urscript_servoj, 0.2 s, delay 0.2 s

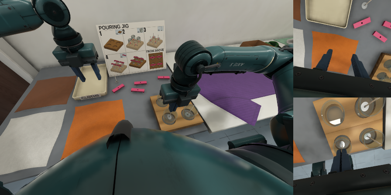R joints 86 50 -80 140 -85 97 -91, 285 -156 119, 0 0 -100, 0 -100 0, 2. L joints 108 37 -96 100 104 -92 62, 453 144 187, 0 0 -100, 0 -100 0, 51. Torso joints 305. Base. Head -12 52. Camera 103 -15 447, 61 -12 -78, -20 -98 0
servoj([1.5086, 0.8753, -1.3905, 2.4377, -1.4919, 1.6852, -1.5827]) # right
rq_move(251) # right
servoj([1.8769, 0.6521, -1.6682, 1.7506, 1.8208, -1.6142, 1.0907]) # left
rq_move(136) # left
set_torso([0.305])
set_base([0.000, 0.000, 0.0000])
set_head([-0.2011, 0.9000])

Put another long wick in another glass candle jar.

servoj([1.4974, 0.8747, -1.3988, 2.4399, -1.5104, 1.6790, -1.5810]) # right
rq_move(245) # right
set_head([-0.1986, 0.8994])
